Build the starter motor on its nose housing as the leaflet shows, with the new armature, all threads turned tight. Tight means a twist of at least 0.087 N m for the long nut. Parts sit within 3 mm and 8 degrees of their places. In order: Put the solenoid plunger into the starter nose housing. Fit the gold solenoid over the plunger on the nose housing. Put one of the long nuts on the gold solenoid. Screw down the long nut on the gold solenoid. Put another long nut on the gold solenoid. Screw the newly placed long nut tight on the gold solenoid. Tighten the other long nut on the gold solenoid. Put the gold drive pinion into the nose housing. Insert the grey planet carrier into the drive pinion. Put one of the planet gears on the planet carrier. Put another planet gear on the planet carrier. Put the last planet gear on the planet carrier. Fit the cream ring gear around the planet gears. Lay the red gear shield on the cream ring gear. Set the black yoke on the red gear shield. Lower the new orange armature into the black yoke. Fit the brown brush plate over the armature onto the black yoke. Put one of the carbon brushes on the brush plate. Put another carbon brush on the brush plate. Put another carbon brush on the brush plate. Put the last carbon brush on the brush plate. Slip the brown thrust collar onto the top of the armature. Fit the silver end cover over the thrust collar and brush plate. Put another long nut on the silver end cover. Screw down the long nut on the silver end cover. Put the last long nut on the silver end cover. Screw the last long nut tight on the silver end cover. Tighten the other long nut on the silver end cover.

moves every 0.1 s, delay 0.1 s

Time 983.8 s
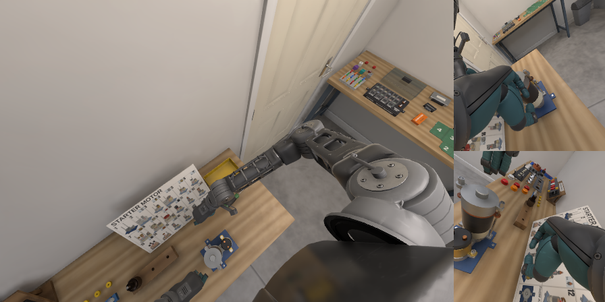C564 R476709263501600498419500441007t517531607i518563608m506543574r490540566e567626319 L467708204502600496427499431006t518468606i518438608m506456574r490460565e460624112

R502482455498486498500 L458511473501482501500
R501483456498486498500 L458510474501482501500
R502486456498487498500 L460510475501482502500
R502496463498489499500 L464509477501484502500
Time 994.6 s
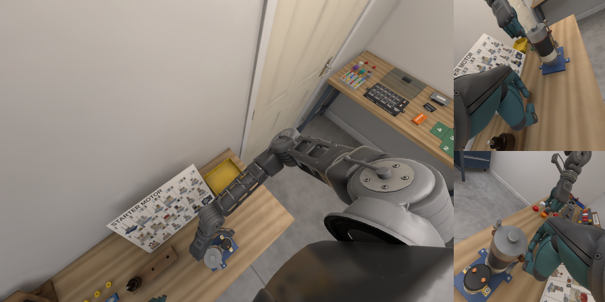C564 R478708237505600496444499417000t518536606i519556608m507544566r490541558e552630314 L437715186500600499464499407006t518468606i518438608m506456574r490460565e461614103

R501500501500514500500m500501498r500501498
R501501501500518500500
R501501501500519500500
R501501501500519500500
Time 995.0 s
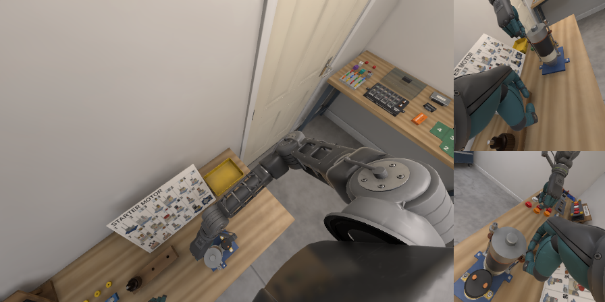C564 R478708237504600494429499430000t516536606i519556608m507544564r490543556e560634311 L437715186500600499464499407006t518468606i518438608m506456574r490460565e461614103

R501501501500518500500
R501501501500511499500
R501501501501504499500
R501501501501501500500
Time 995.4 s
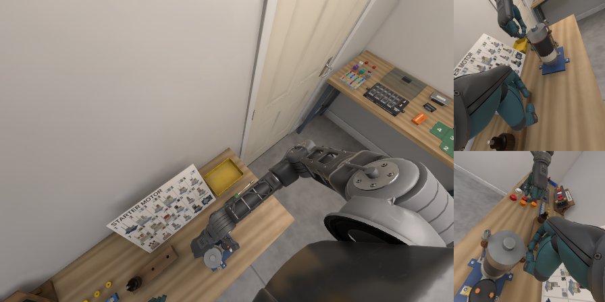C564 R478708237503600493416499445000t516536606i519556608m507544564r490543556e566637307 L437715186500600499464499407006t518468606i518438608m506456574r490460565e461614103

hold
hold
R501501501500506499500
R501501501500512499500
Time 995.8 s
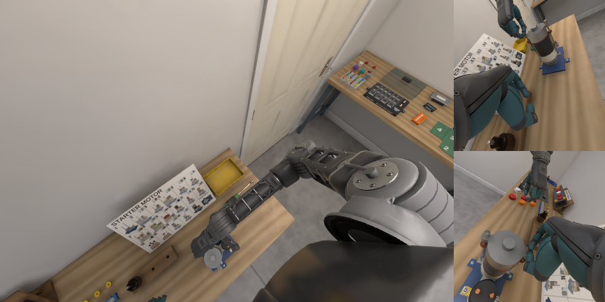C564 R478708237503600493416499446000t516536606i519557608m507544564r490543556e567637306 L437715186500600499464499407006t518468606i518438608m506456574r490460565e461614103

R501501501500516500500
R501501501501516500500
R501501501501516500500
R501501501500514499500
